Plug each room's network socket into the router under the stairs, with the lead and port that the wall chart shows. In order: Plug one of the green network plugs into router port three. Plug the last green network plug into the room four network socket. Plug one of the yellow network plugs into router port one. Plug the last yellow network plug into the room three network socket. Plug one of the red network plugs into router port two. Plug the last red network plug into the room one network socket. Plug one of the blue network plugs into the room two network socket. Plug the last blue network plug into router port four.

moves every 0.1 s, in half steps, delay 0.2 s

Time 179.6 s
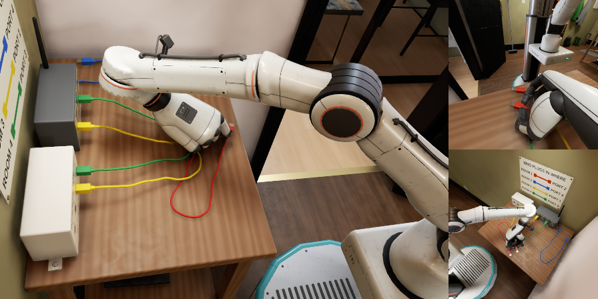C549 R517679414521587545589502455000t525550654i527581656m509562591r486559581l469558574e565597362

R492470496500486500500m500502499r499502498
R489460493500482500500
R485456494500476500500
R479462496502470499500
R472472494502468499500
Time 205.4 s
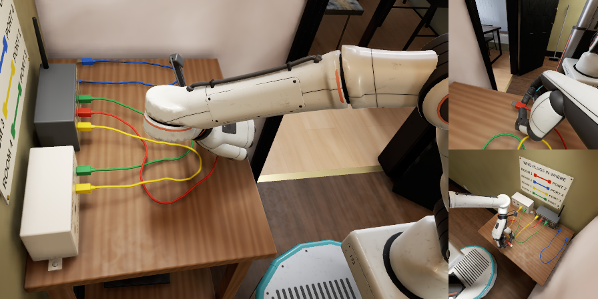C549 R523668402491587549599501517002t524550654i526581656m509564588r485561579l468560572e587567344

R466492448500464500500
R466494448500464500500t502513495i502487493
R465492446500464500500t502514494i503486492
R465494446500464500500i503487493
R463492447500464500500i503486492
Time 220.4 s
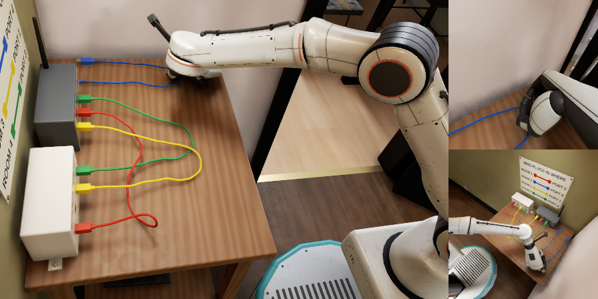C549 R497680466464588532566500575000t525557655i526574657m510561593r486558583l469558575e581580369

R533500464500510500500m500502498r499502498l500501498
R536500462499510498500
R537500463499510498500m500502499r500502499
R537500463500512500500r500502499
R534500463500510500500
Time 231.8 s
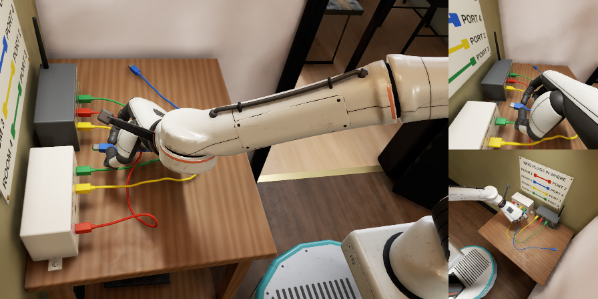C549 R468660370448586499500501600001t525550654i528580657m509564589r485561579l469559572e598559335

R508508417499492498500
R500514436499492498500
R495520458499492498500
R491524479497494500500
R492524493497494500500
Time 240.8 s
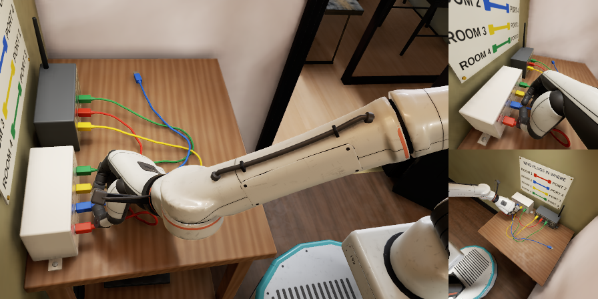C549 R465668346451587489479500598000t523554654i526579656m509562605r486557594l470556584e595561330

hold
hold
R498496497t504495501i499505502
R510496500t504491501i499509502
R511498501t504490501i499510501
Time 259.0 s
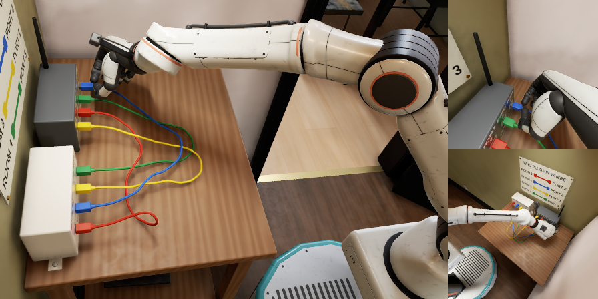C549 R447667428451587489479501598000t518553653i526580657m509562606r486557594l470556584e578580363

Rt507502500i501496498m500500498r500500498l500500499
Rt507504499i501494497m500499495r500500496l500500496
R484498492t507505499i501494497r500500496l501500496
R483498491i501495498m500500495r500500496l501501496
Rm500500495r500500496l501501496
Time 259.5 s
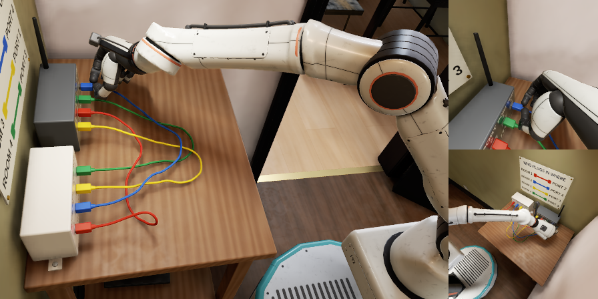C549 R446667428451587489479501598000t518553653i526579656m509561601r486557590l470556581e578580363

R481498489t508506499i501494497r500500496
Rm500500496r500501496l500501497
Rm500500496r500501496l500501497
Ri501493497m500500496r500501496l500501497
Rm500500496r500501496l500501497
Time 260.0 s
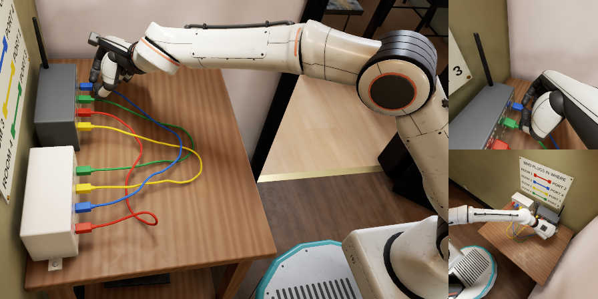C549 R446667428451587489479501598000t517553652i526579656m509562595r486558584l470558576e577580363

hold
R481498489m500501497r499502498l500501498
R479498489
Rm500502498r499502499
R483500491
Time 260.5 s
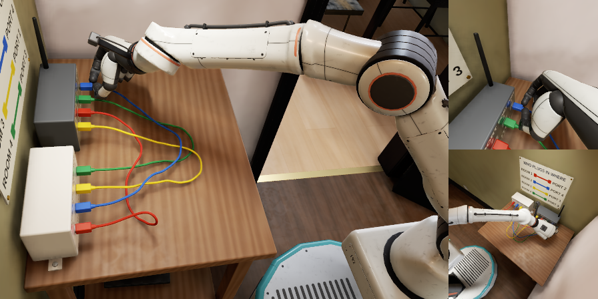C549 R445667427451586489479501598000t518553653i526579656m509562590r486559580l469559573e577580363

hold
hold
R497502492i501494497r500501499
R508502497t507503500i501498498m500499504r500499502l501499502
R508500497t506498501i500503499m500497510r500498509l501497507
Rt504494502i499507501m500499510r500497512l502496509
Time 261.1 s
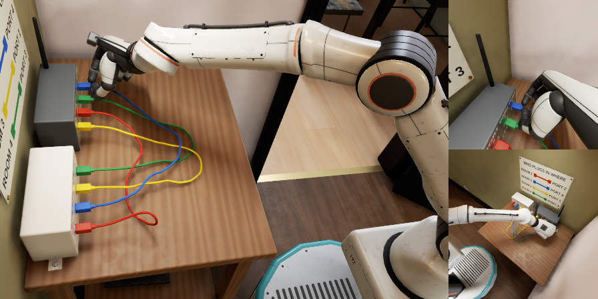C549 R446667427451586489479500598000t519553653i526579656m509564589r486560580l469559572e577580363

Rt503493502m499500508r500498510l501498509
Rt504492503m499500504r500499506
Rt504493502m500500503l500500503
R503494498t501493500i499506499m500500503
R506488501t499492502i499507499m500500503l500500501
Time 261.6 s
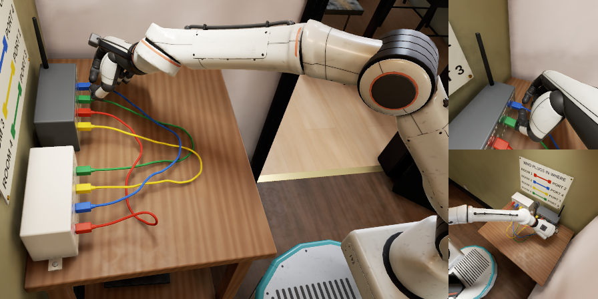C549 R446667427451587489478500598006t525547655i525586657m509562601r486557593l470556583e578580362

R508476501t499494500m500500503
R510468500t499498500m500500502
R513458500
R520454502
R529448505
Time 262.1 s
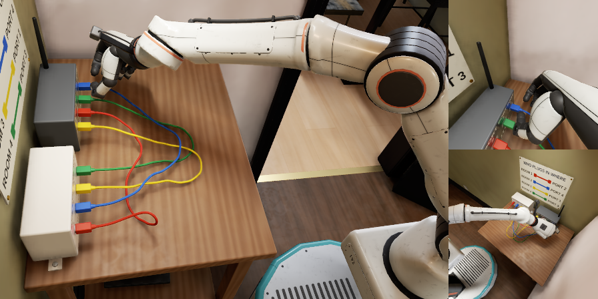C549 R447662427451587489479500598017t524539655i524593656m509562605r486557594l470555585e580578362

R539446507
R547446508
R551444510
R551448510
R545456508
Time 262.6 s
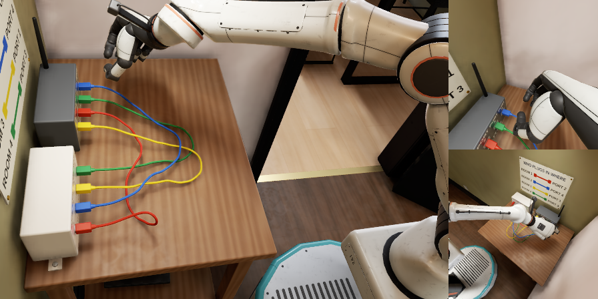C549 R457649429451586489479500598017t524539655i524593656m509562605r486557594l470555585e588570360

R531470504
R520478502
R511490501
hold
hold
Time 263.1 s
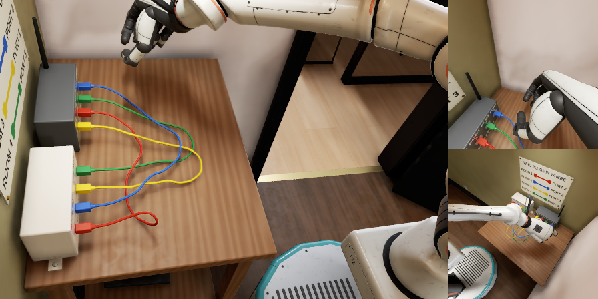C549 R466640431451586489479500598017t524540655i524593656m509562605r486557594l470555585e597564358

hold
hold
hold
hold
hold
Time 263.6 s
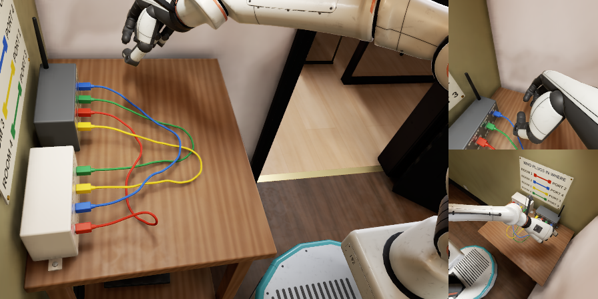C549 R466640431451587489479500598017t524540655i524593656m509562605r486557594l470555585e597564358

hold
hold
hold
hold
hold
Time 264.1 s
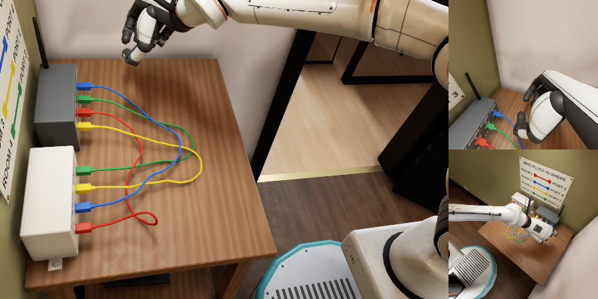C549 R466640431451587489479500598017t524540655i524593656m509562605r486557594l470555585e597564358

done
